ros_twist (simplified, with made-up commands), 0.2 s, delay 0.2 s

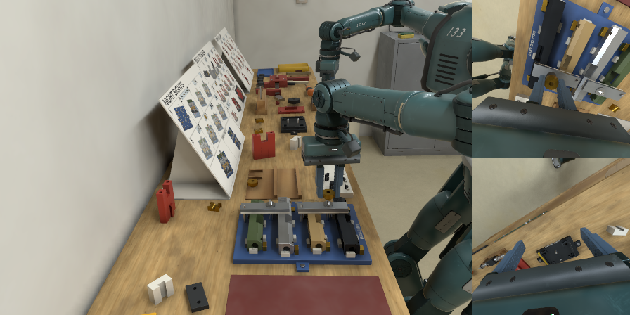R 390 -330 123, 0 0 -100, 15 99 0, 110. L 382 283 81, 1 0 -100, 97 23 1, 25. Base. Camera 387 1065 510, 22 -89 -41, -98 -21 -6

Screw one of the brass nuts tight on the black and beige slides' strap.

right_twist: {linear: {x: 0.000, y: 0.000, z: 0.000}, angular: {x: 0.00, y: 0.00, z: 0.00}}
right_gripper: {position: 0.110}
left_twist: {linear: {x: -0.002, y: 0.001, z: -0.007}, angular: {x: 0.00, y: 0.00, z: 0.00}}
left_gripper: {position: 0.000}
cmd_vel: {linear: {x: 0.000, y: 0.000}, angular: {z: 0.00}}
